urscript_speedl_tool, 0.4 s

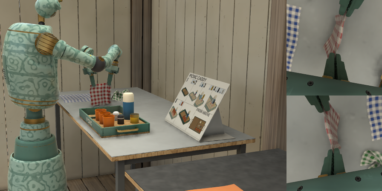R -222 412 2575, -20 98 -6, -38 -2 92, 2. L -319 413 2535, 18 98 10, 38 2 -92, 3. Base. Camera 556, 0 19 98, 100 0 0

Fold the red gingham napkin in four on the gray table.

speedl(in_tool([-0.011, -0.081, 0.059, -0.16, 0.00, 0.00]), a=5) # right
rq_move(253) # right
speedl(in_tool([-0.014, 0.080, 0.062, 0.17, 0.00, -0.01]), a=5) # left
rq_move(252) # left
set_base([0.000, 0.000, 0.000])
